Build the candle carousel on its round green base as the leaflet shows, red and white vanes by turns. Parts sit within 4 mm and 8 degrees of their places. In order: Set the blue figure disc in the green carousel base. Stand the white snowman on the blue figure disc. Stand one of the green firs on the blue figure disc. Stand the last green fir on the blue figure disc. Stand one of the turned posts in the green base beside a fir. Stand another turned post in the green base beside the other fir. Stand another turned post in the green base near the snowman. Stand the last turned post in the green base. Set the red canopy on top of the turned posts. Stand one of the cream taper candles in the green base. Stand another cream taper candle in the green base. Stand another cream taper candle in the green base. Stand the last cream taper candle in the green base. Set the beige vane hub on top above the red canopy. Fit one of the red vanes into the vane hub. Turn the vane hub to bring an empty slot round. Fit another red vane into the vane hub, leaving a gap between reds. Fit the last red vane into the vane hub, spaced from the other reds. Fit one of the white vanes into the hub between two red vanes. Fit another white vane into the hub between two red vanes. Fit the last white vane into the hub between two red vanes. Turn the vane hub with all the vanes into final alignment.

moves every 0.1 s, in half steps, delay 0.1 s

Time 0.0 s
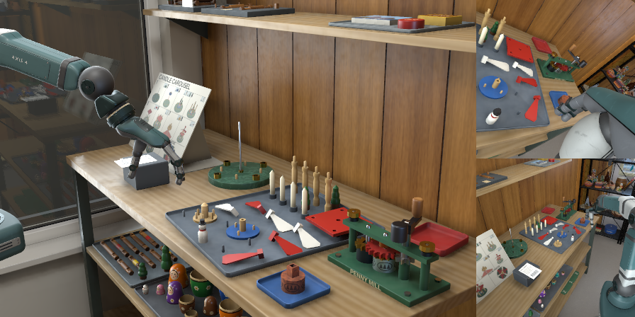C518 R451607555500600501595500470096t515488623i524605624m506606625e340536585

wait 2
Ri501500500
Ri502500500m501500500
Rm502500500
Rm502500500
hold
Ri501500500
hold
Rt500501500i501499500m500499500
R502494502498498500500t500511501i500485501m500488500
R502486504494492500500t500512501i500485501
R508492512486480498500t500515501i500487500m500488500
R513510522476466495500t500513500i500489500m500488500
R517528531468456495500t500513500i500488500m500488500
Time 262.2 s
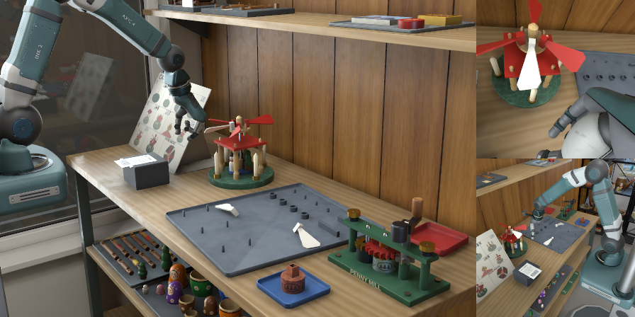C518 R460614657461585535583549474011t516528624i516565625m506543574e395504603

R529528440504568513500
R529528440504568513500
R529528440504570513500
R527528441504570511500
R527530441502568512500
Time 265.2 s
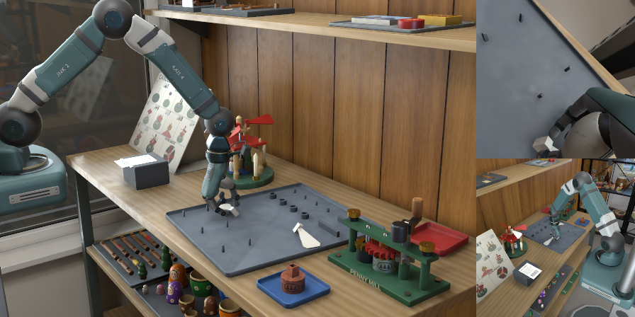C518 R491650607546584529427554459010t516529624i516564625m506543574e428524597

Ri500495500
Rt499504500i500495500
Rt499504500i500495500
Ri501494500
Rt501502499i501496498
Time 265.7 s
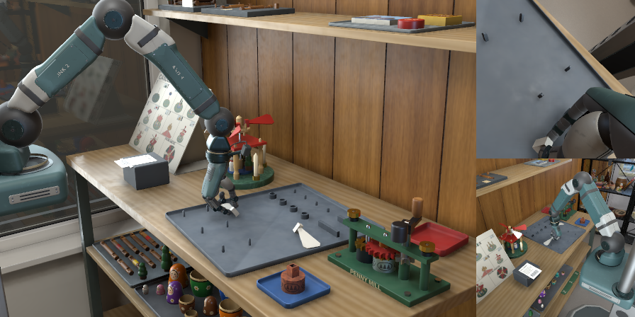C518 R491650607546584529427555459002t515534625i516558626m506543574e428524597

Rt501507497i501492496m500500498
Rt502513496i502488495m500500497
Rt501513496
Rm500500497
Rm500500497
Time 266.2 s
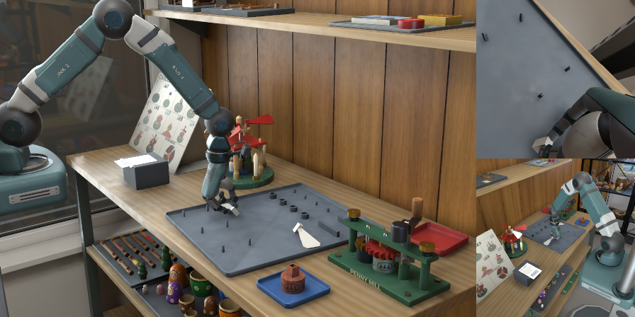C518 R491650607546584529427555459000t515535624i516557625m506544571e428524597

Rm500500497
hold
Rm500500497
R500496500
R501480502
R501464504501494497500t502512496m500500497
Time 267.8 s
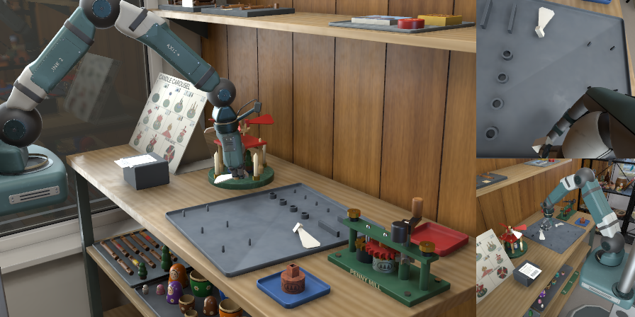C518 R500630628513577563506563422001t516535624i516557625m506545563e420518600

R526466553492430482500
R526466553491430480500
R526468553489430480500
R526468553489432480500
R524466555487432479500
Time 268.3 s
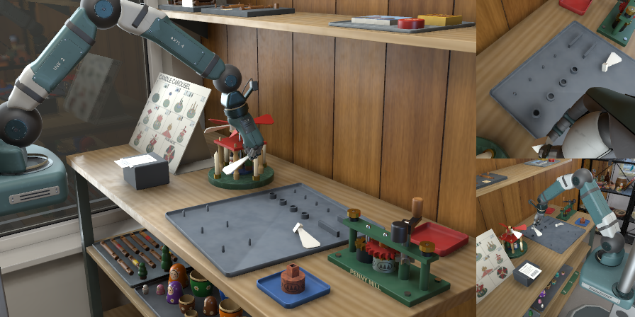C518 R506621641487582556561551440001t516535624i516557625m506545563e421519604

R522466556486432477500
R522466556484434478500
R520468556484434478500
R517468558482434476500
R510466558481434475500
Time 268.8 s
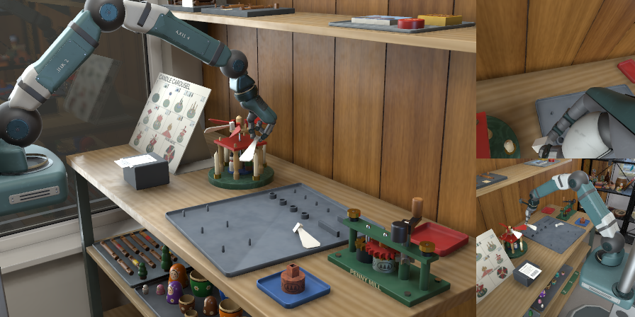C518 R512613654477592532594530483001t516535624i516557625m506545563e421521609

R502466558481436475500
R494468559481436475500
R486470559481436473500
R479468559481436473500
R469468560478438471500
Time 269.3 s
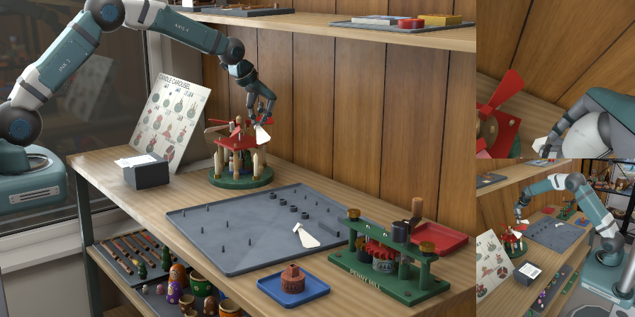C518 R512605668489599504593509536001t516535624i516557625m506545563e418520613

R463472560478438471500
R461480555481444473500
R465490547484454478500
R476510531489470487500
R490526514496486493500
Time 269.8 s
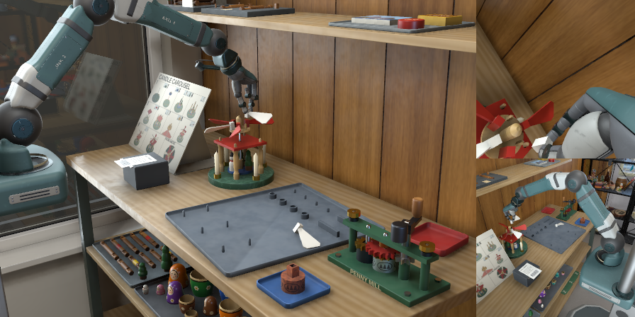C518 R504599681514598487566500575001t516535624i516557625m506545563e412517617

R497524505
hold
hold
hold
R498506501499496496500
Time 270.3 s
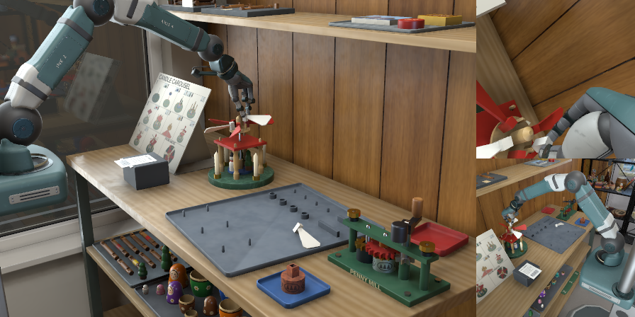C518 R504603682517598487564500577001t516535624i516557625m506545563e412518617

R497512499498492494500
R497516499
R499514498499498498500
R500510500
R500504500
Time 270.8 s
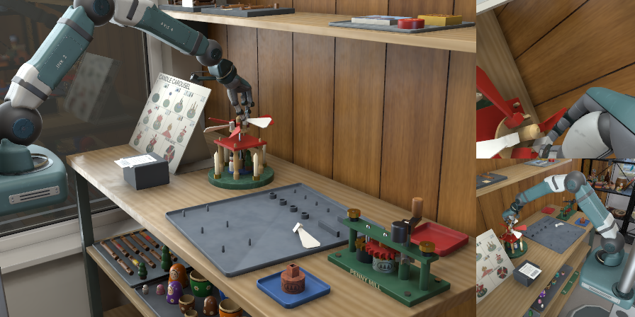C518 R503606682520597486561499579001t516535624i516557625m506545563e412518618

hold
hold
hold
R500508500
R502516499
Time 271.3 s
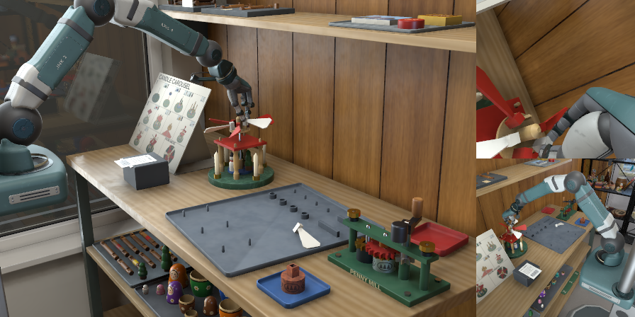C518 R503607682520597486561499579001t516535624i516557625m506545563e413518618

R502520499
R500518500
R500510500
R500504500
hold
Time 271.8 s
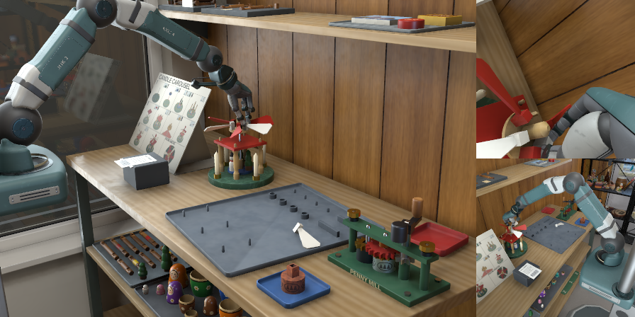C518 R504610682520597486561499579001t516535624i516557625m506545563e414520618

hold
Rt501509497i501491497
R500500500t500503499i500497499
Rt500499500i500501500
Rt500497500i500503500
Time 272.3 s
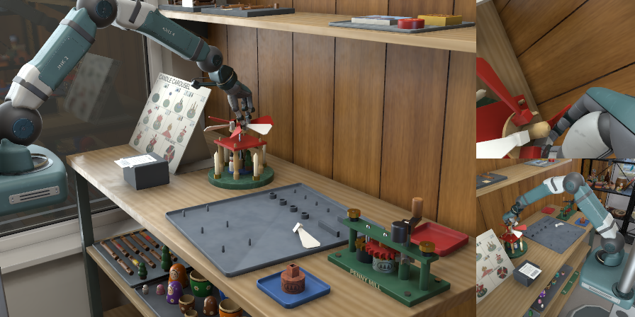C518 R504610682520597486561499579002t515534624i516558625m506545563e414520618

Rt500496500i499504500
hold
hold
Rt501498500i500502500
Rt501498500i500502500
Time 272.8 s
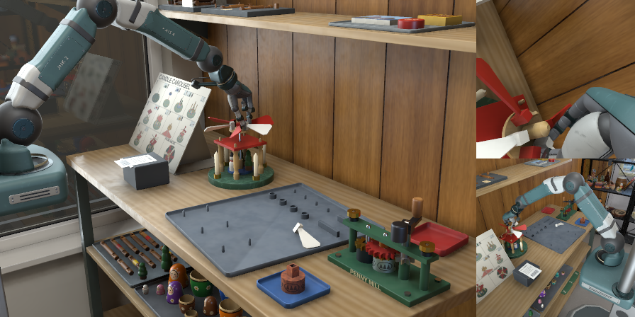C518 R504610682520597486561499579007t515531624i515561625m506545563e414520618

R500498500
R500496500i500502500
R500482500
R499468496499502503500t501499500
R496468482501514515500t500501500m500500502
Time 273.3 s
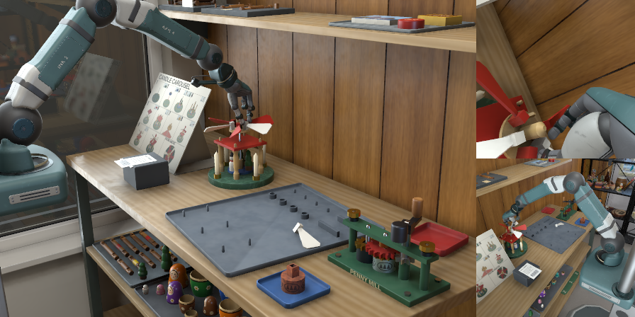C518 R504607682519597486561499579009t516530624i516563625m506545563e413518618

R494482468500528527500m500497504
R494494456502540537500m500500505
R492500448501546542500t499500500m500500504
R493512452499542536500m500500507
R493522465498530526500
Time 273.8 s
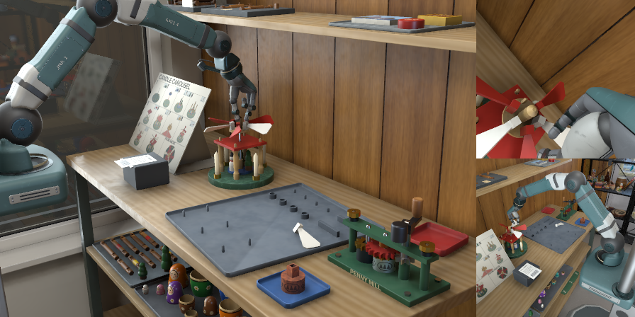C518 R500605671485598486581520555008t515530624i516563625m507544569e415519615

R485524480498516513500m500500505
R472520492499504504500
R451510503500494500500
R435502515500490500500
R433500532500488500500
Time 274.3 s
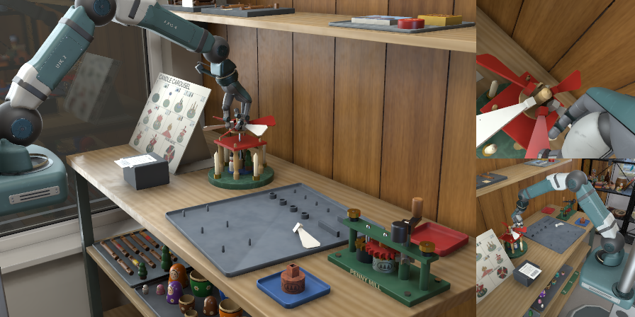C518 R490609670479597486581525552008t515530624i516563625m507544574e412516615

R441500551500486500500
R456502567498484501500
R474500574498486501500t500503500i500496499m500500499
R492500566500490500500t500499500i499500500m500500501
R502500550500494500500t500499501
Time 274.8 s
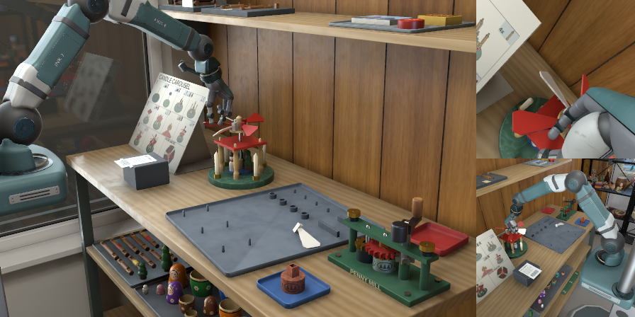C518 R481609685480597483574526562006t515531624i515561625m507544573e409518621

R503500528
Ri500501500
hold
hold
hold
